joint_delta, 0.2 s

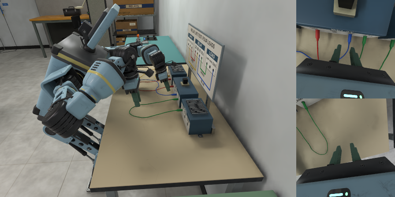R joints 143 77 -78 119 104 -110 51, 410 -391 1054, 17 -2 -99, -11 -99 0, 28. L joints 127 1 -87 74 76 -87 67, 595 -63 936, 34 -3 -94, -10 -100 0, 28. Torso joints 337. Base. Camera 436 -1037 1467, 3 85 -53, 100 -5 -3

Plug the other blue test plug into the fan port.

L492582524636519517385500 B500500500
